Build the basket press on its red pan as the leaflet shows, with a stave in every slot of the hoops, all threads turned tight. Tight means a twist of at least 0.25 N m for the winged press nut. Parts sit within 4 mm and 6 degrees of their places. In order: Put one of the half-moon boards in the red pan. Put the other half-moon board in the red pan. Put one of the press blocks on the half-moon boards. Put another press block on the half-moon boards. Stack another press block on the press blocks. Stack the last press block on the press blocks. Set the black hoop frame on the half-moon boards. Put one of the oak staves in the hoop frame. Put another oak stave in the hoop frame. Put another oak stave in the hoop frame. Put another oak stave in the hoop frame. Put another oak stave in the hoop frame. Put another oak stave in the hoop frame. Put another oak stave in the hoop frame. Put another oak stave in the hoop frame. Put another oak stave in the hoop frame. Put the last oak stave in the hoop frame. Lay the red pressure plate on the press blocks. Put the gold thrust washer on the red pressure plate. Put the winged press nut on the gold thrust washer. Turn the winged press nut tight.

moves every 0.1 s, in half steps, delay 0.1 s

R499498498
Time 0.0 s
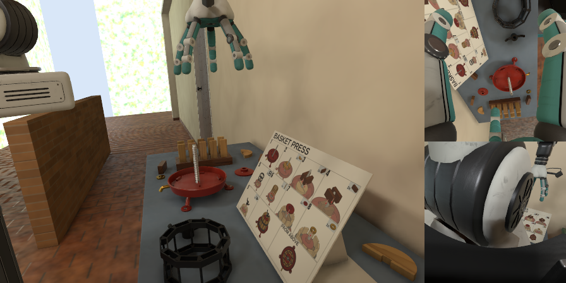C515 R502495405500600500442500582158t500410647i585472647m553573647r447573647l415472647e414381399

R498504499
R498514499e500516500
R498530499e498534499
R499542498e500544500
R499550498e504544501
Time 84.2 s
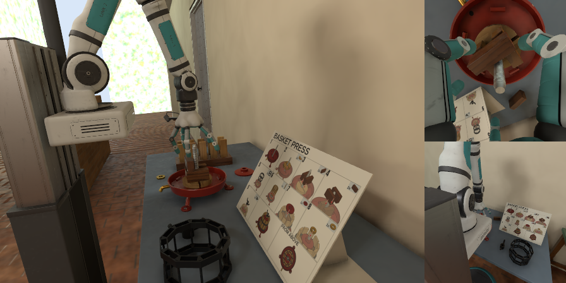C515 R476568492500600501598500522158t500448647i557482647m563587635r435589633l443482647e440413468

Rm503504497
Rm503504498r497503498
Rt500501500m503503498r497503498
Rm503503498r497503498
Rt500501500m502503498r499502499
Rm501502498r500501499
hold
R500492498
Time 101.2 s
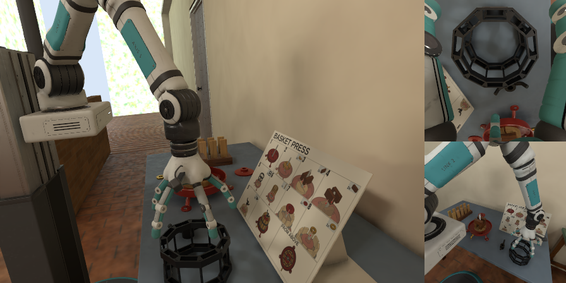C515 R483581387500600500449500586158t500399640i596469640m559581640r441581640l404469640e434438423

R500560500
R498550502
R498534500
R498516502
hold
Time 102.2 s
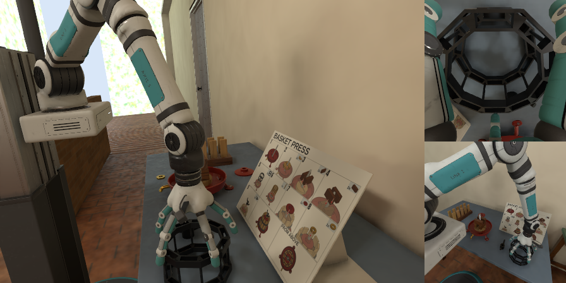C515 R483595387499600500449500586158t500405644i594469642m558580642r442579642l406469641e439446420

Rt500504502i495502503m497496503r503496503l505502503
Ri495502503m496495503r503497502l506502503
Ri495502503m496495503r502497502l506502503
Rt500501501i496501503m497496503r502497503
Rt500502501i496501502m498497502l503501502
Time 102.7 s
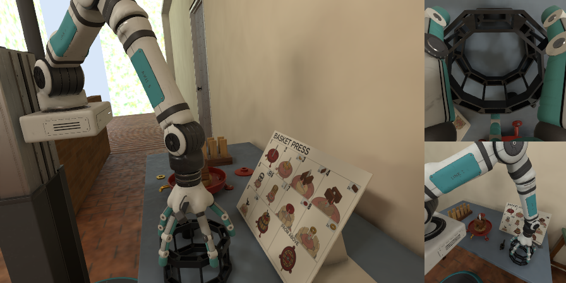C515 R483595387499600500449500586158t500407645i588472645m554574645r445575645l412472645e439446420

Ri495502501m498497501r502497502l503501501
Rt500503501i494502500m497496500r504494501l503501501
Rt500503501i501500500m500501500l499499500
Rt500505502i491503504m495493504r505493504l507502503
Rt500516505i474508507m484478507r515480507l525508507
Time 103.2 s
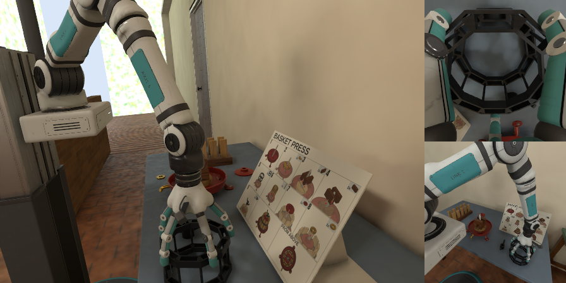C515 R483595387500600500449500586158t500410646i586472646m553573646r447572646l413472646e439446420

Rt500527506i456514506m473463506r525466507l540513507
Rt500530505i454515504m472461504r528462505l543514505
hold
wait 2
R497466503m474462504
R498430508
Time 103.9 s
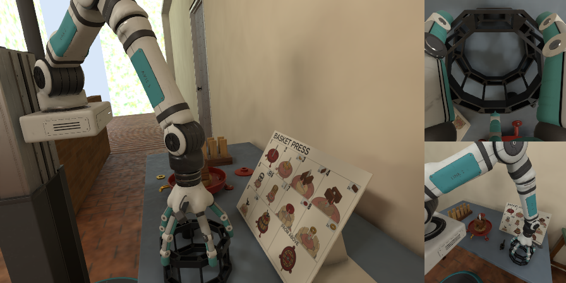C515 R483593387499600500449499586158t500412647i583473647m551570647r448571647l416473646e438444420

R499396520
R495374538
R496376561
R496390579
R495408595
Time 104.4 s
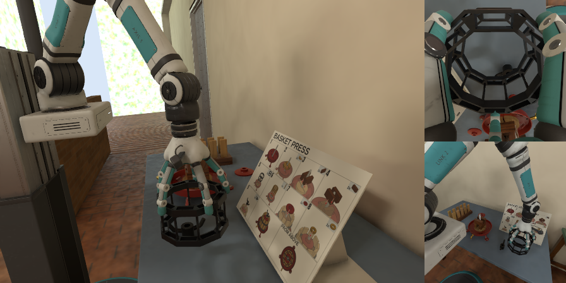C515 R483561403500600499449500586158t500412646i583473647m551570647r449571647l416472647e426424435

R493420603
R491432613
R494440618
R493448621
R493454621i455515504l541512505
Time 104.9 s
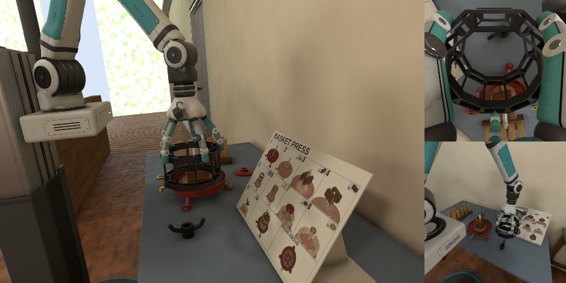C515 R481547431500600499449501586158t500412646i583473647m551570647r449571647l416473647e413412454

R493456621
R493456621
R492456623
R492460623
R494470626
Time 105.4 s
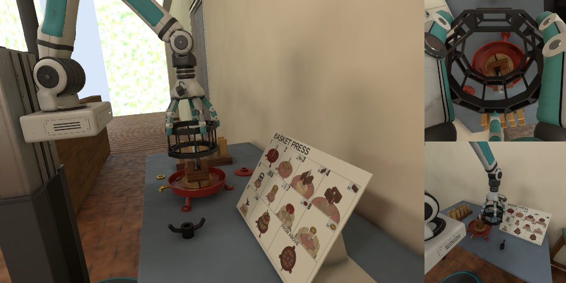C515 R479537465499600499449501586158t500412646i583473647m551570647r449570647l416472646e403407465

R494488624m475462504r528464505
R496522610
R496554589
R496562554
R497554522
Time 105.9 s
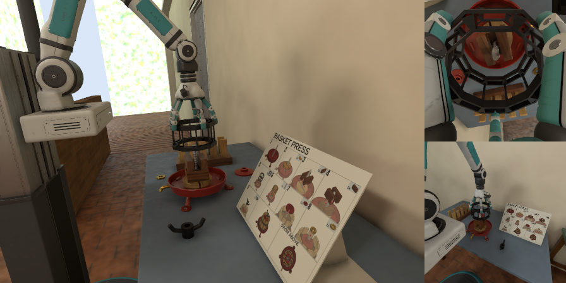C515 R478548493499600499449500586158t500412646i583473647m551570647r449571647l416472647e410410473

R500528502502500498500
R498504498
hold
hold
R500494498
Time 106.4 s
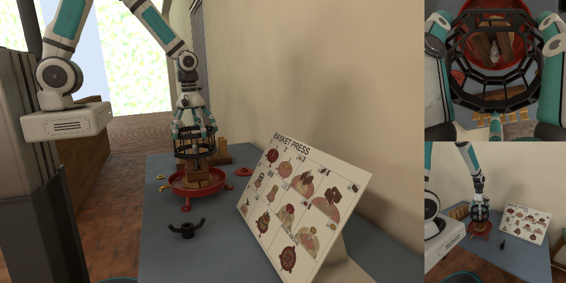C515 R478551493500600500449500586158t500412646i583473647m551570647r449571647l416472647e413412474

hold
R501494496
R501494494
hold
hold
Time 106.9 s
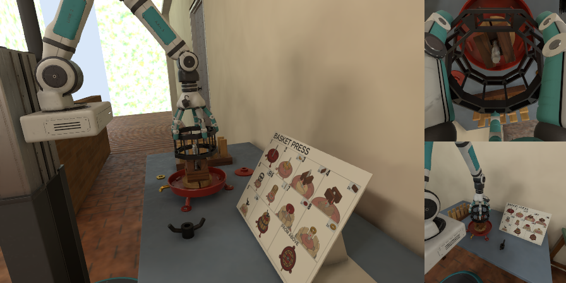C515 R479551493500600500449500586158t500412646i583473647m551570647r449571647l416472647e414412474

Rt501530505m476462504l541511505
hold
R498496498
R498506500
R496516499
R496526499
R498532498
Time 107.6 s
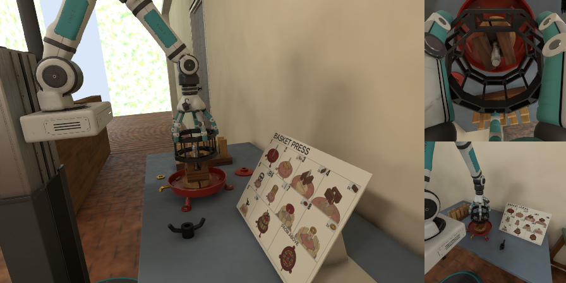C515 R479556493500600500449500586158t500412646i583473647m551570647r449571647l416472647e417414475

R498538498
R498544498
R498550498
R498550498
R497546497
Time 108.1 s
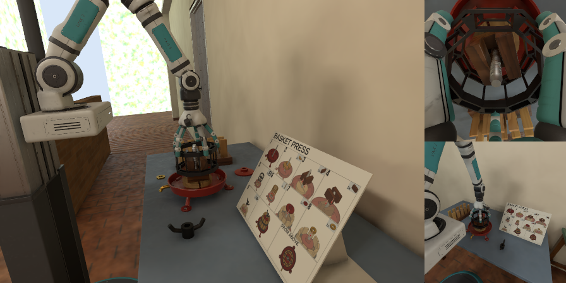C515 R479571493499600500449500586158t500412646i583473647m551570647r449571647l416472647e428421478

R497540497500500500500
R498532498
R498524498t501530505i455516504r527465505l541510505
R498518498
R498510498
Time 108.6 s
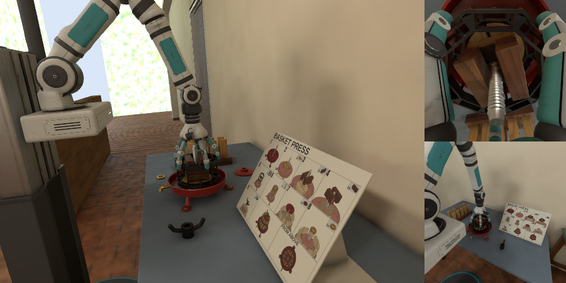C515 R478581493499600500449500586158t500412646i583473647m551570647r449571647l416472647e436427480

R498502498
hold
Rt501530505i454516504m476462504
Rt501530505
R500502498t501518505i472509506m486477506r516479506l524506506
Rt500503501i495502502m498496502r503496502l504501502
Rt500499500i500500501m500500501r500500501l499500500
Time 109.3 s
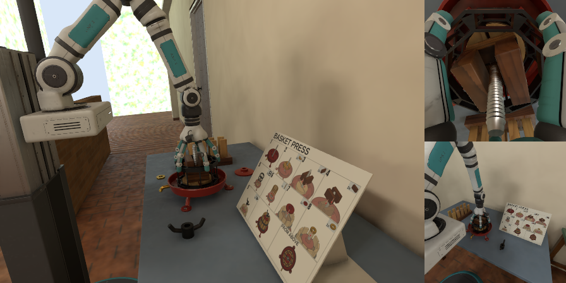C515 R478582493499600500449500586158t500411646i584472647m552571647r449571647l416472646e436427481

R498504498i500500501r499500500
Rt500500501m499499500r500499500
Rt500500501i499500500m499499500r500499500l500499500
Rt500497499i501499499m501501499r498502499l497499499
Rt500493495i505498496m504506496r495506495l493497496
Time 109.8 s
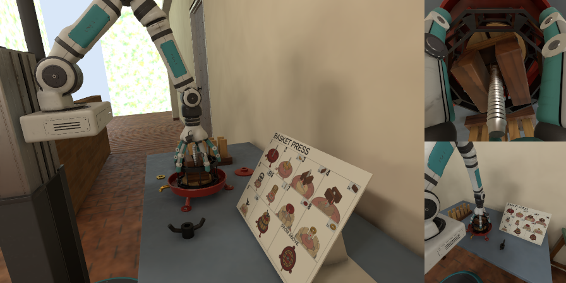C515 R479582493499600500449500586158t500408646i587472646m554573646r447573646l414471646e437428481

Rt500491493i508497494m506509494r493509493l491497494
Rt500494496i507498495m504507495r496506495l494498496
Rt500498499i504499498m502503498r498503498l497500498
hold
hold
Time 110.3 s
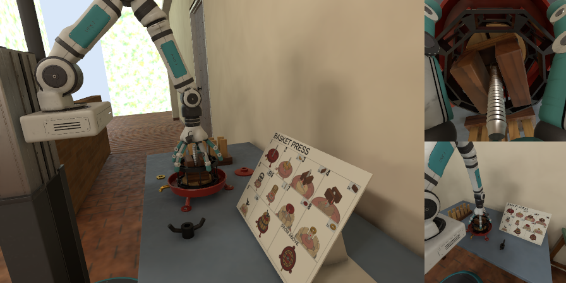C515 R478583493499600500449500586158t500400641i595469641m559580641r441581641l406469641e437428481

R496496499
hold
hold
Rr500499500
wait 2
R498478498
R500450498
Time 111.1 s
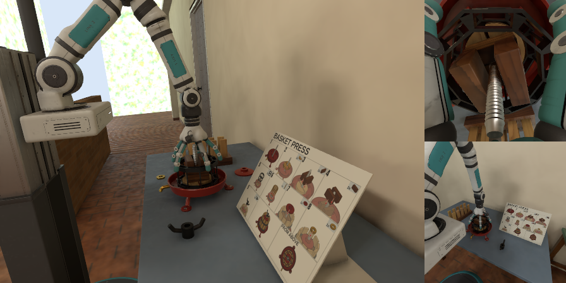C515 R478581493499600500449500586158t500401641i594469641m559580641r442580641l406470641e435426480

R510424500
R525410506
R552424514
R576450519
R576474519
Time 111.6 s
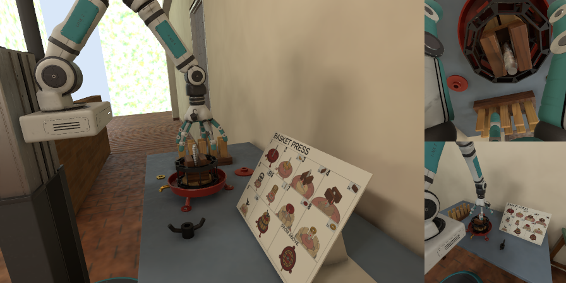C515 R491561496499600500449500586158t500401641i594469641m559580641r442580641l406470641e428420478

R559486513
R529492507
hold
R498498498
hold
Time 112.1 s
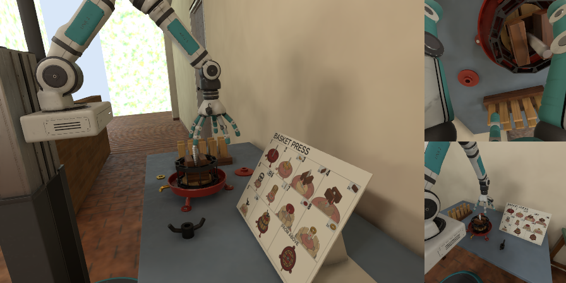C515 R497560498499600500449500586158t500401641i594469641m559580641r442580641l406470641e431422479

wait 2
Rt500501500m499500500
Rt500502501i504499498m498498501r501499501l495498498
Rt500505503i511497494m497496503r503496503l490496494
Rt500507505i516495490m496494505r505494505l485495490
Rt500507504i512496492m496494504r505494504l489496492
Rt500505503i509497493r503496503l493498495
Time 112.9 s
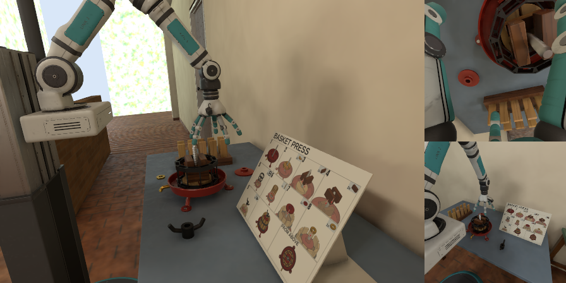C515 R497560498499600500449500586158t500407645i609465633m555575645r445575645l393465633e431423479

Rr502498502l496499497
Rl497499498
Rl497499498
R491492504500502500500t500503499m498497500r502497500
R475482521500504500500t500506500m496494500r504494500
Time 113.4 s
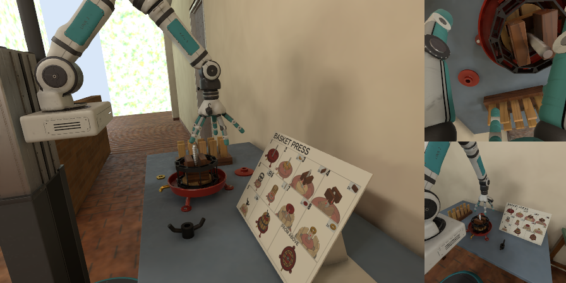C515 R497559498499600500449500586158t500411647i613463629m553572646r447573647l387463629e430422479

R454482541500508500500t500509500m494492500r506492500
R434502565500512500500t500510500m494492500r506492500
R423520585500514500500t500510500m494492500r506492500
R427528596500514500500t500507500m494491500r506491500
R434530600502516500500t500506500m493491500r506491500
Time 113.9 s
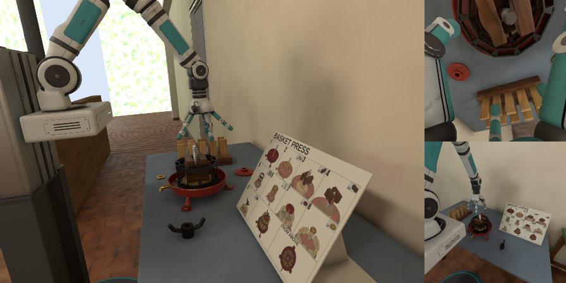C515 R482560515500600499458501591136t500424647i613463629m545561647r455561647l387463629e423420488

R444532604502516500500t500505500m493490500r506491500
R454532611502516500500t500506500m493490500r506491500
R464532615502516500500t500507500m493490500r507491500
R474530615502516500500t500508500m493490500r507491500
R484528615502514498500t500508500m493490500r507491500
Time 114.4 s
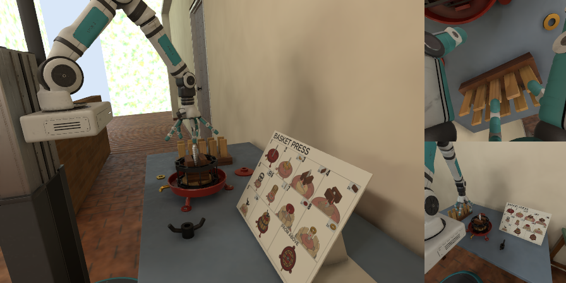C515 R469571550499600499474501597104t500435647i613463629m534546647r466547647l387463629e423428506

R492526607502512498500t500508500m493490500r507491500
R498520582502510500500t500509500m493490500r507490500
R503510552502506500500t500508500m493490500r507490500
R501502523t500509500m493490500r507490500
Rt500510500m493490500r507490500
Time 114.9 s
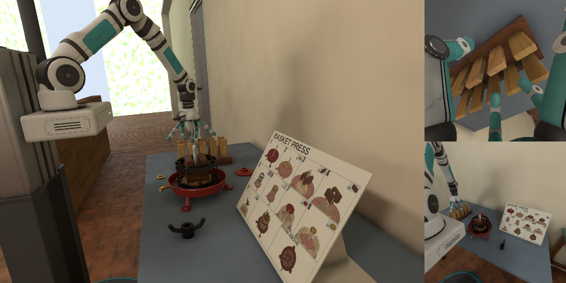C515 R468576569500600499482501598076t500446647i613463629m524533647r475535647l387463629e424437517

Rt500511500m493490500r507490500
Rt500512500m492490500r507490500
R500498498t500512500m493492500r507490500
Rt500512500m496496500r504495500
R500498498t500511499m498497499r504495499
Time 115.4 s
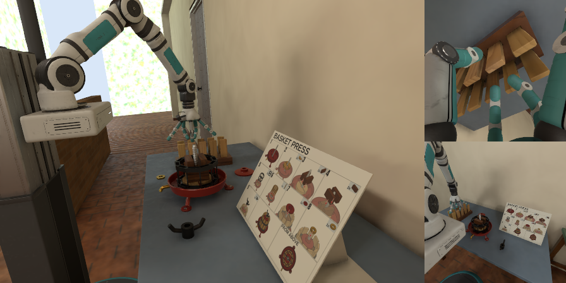C515 R468576569500600500482500598040t500465647i613463629m514519647r485520647l387463629e424437517

Rt500511499
R500498498t500502499m499498499
Rt500507497i499500501m495493497r505493496l502501501
Rt500501500i500500499m500499500r500499500l500500499
Rt500503501r499501501l499500499
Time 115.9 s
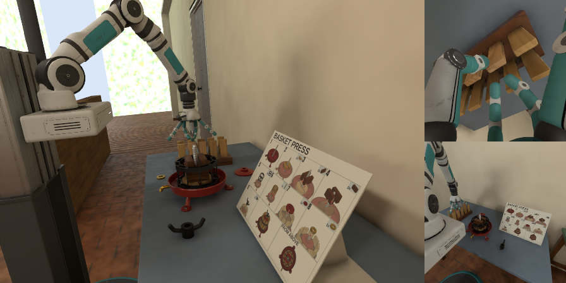C515 R469576569500600500482500598027t500474645i612463630m511516645r489516645l389464631e424437517

R499504496t500504502m500500502r500500502
R497520495t500508501m497496501r503496501
R497530497t500510500m494493500r503496500
R497530497t500508500m496496500r504495500
R497520497t500505500i504499496m496496500r504495500
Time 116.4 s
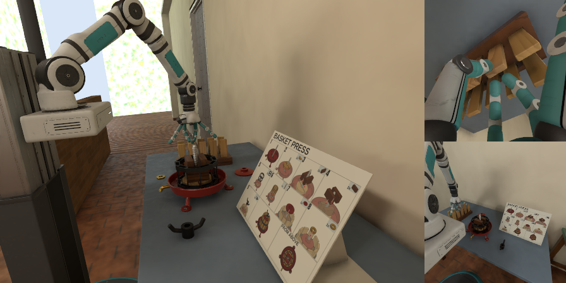C515 R468581569500600500482500598016t500483647i609465633m509512647r490513647l387463629e425441519

R498508498t500503499m498498499r502497499l501500501
R498500498t500507495i502500499m496493495r504495495l505501504
Rt500512492i498501502m494490493r506492493l506502505
Ri495501504l506502505
Ri493502505l506502505
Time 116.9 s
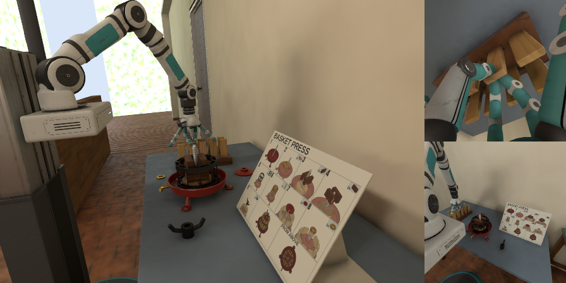C515 R468583569500600500482500598009t500487646i609465633m506510646r493510645l391465633e426441519

Rt500511494i493502505l506502505
R497496497i494502504l506502505
Ri494502504r504492495l506502504
Ri493502504m495490494l506502504
Ri494502504l506502504
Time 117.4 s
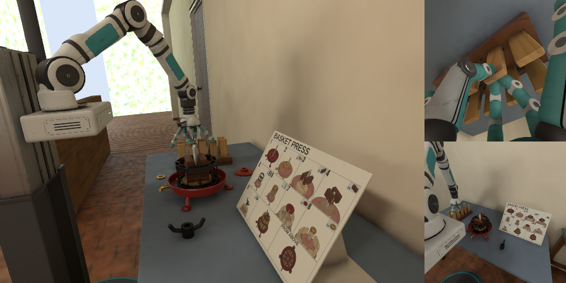C515 R468583569500600500482500598009t500487646i599468640m506510646r493510645l400467639e426441519

Ri495502503l507502504
R498492498i496501502
R498466498
R498434498m496490494l503501502
R499402494500502498500i498501501r504493496l503501501
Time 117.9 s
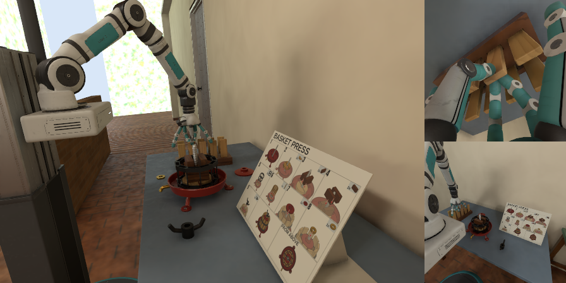C515 R468576569500600500482500598009t500487646i592470644m506510646r493510645l407470644e423437517

R499382485500502500500
R502378466500502500500
R504384446500504500500i498501501l501501500
R507398424500506502500
R509414406500508502500
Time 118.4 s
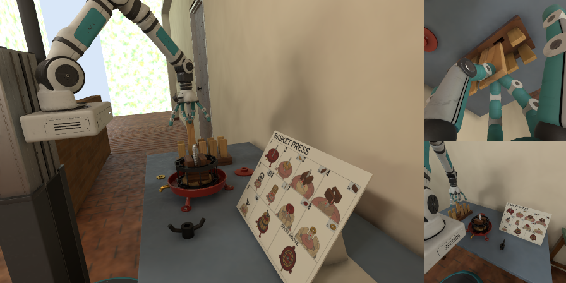C515 R469545558500600500485500599009t500487646i590471645m507510646r493510646l411471645e413419499

R508430393500510500500
R508442385498510500500
R511452379498510502500
R512462376498510502500
R510468373498510500500
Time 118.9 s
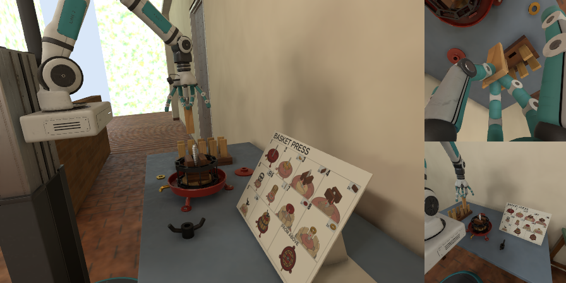C515 R472530530500600501494499600009t500487646i589471645m507510646r493510646l411471645e402409480

R510472373498510500500
R511480371498510500500
R511490371498510502500
R511506371498510502500
R511526377498510500500
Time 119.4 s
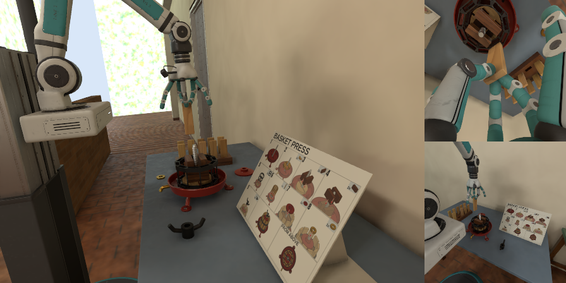C515 R475526492500600501504499600009t500487646i589471645m507510646r493510646l411471645e394406469

R509558397498508500500
R508584422498506500500
R504582454498504500500
R501564480
R499536494t500512493m496489494r503493497
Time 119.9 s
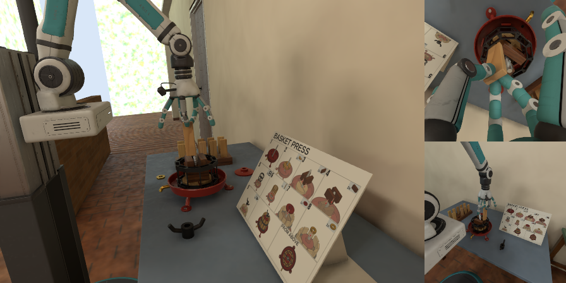C515 R476543474500600501509500600009t500487646i589471645m507510646r493510646l411471645e406408467

hold
hold
R497498497
R498500498
R500510500
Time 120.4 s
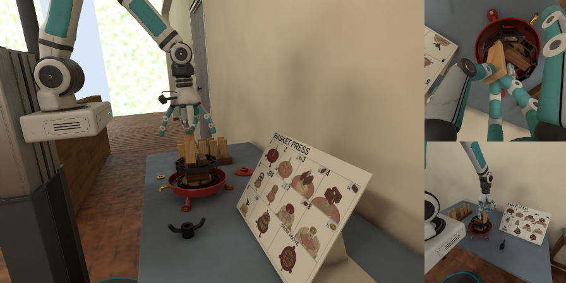C515 R476546474500600500509500600009t500487646i589471645m507510646r493510646l411471645e407409467

R502520502498498500500
R500532500
R498540498
R498546498
R498550498
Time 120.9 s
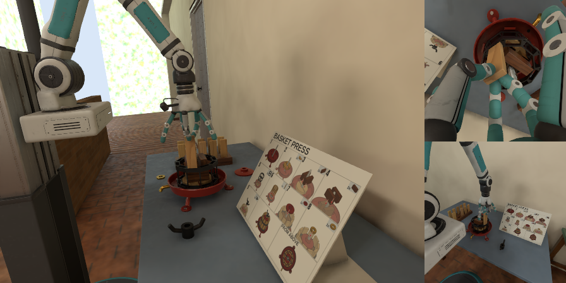C515 R477554475500600499508501600009t500487646i589471645m507510646r493510646l411471645e415412468

R498550498
R498550498
R498546498
R498538500
R496528499
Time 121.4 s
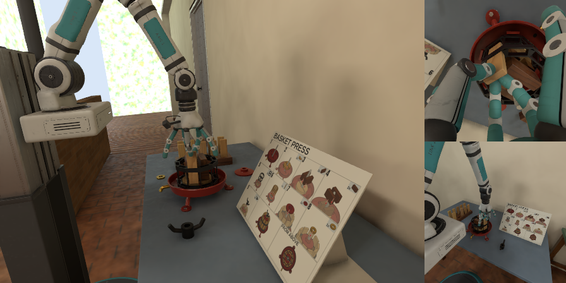C515 R477568474500600499508501600009t500487646i589471645m507510646r493510646l411471645e426418470

R497520497
R498510498m497488493r502493496
hold
hold
hold
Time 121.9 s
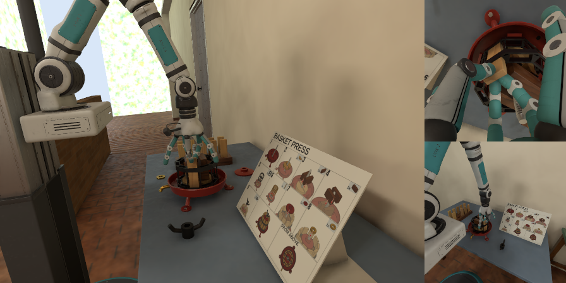C515 R477572475500600499509501600009t500487646i589471645m507510646r492510646l411471645e428420470

R498500498t500506497m499494497r501497498
R498502498t500499500m500499500r501500500
Rm500501500r500501500
Rm501500500r499500500
Rt500499500m501500500r499500500
Ri502499499m502501500r499501500l498499499
Rt500495500i503499499m504504500r496505500l497499499
Rt500493500i513496492m506507500r494507500l487496493
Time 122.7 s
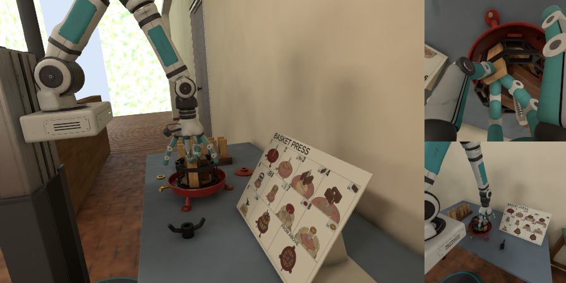C515 R477572475500600499508501600015t500484646i590471645m508512646r491513646l410471644e429420470

R498496498t500495500i513496492r496506500l484495491
R498474498t500497500i513496492m503504500r498503500l485495490
R498444500i512496491l488496491
R490428524500498500500i510497492l492497493
R483428558500494500500i505498495
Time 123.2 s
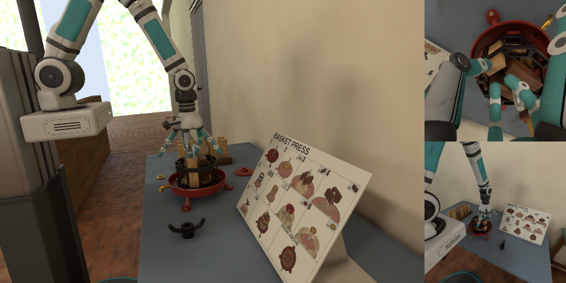C515 R476562477500600499508501600028t500478646i608465634m513518646r487518646l390464632e420415470

R478458589500492502500
R473494611502492502500i504498496l498499498
R471516619502490500500i504499496
R471522619502490500500i506498494
R469524618502490500500i504499496l499500499
